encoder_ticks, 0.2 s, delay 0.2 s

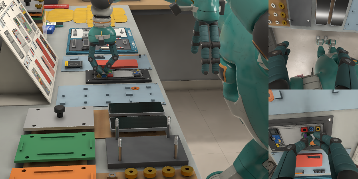R joints 121 74 -82 107 101 -86 60, 510 -205 24, 0 0 -100, 100 -2 0, 1, tips 0 -10 145, 12 8 146, -12 7 147. L joints 134 93 -52 134 -44 107 -8, 293 228 200, 0 0 -100, 0 -100 0, 126, tips 0 75 145, 12 -74 147, -12 -74 147. Torso joints 336. Base. Camera 561 1205 526, -10 -92 -38, -99 11 1
3423,2891,1118,3264,3198,1067,2736,1,0,-10,145,12,8,146,-12,7,147,3572,3109,1457,3576,1553,3262,1959,126,0,75,145,12,-74,147,-12,-74,147,336,0,0,2048

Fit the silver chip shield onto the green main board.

3415,2890,1116,3267,3191,1075,2738,0,0,-4,142,12,4,145,-12,2,145,3572,3109,1457,3575,1552,3262,1959,126,0,75,145,12,-74,147,-12,-74,147,336,0,0,2048
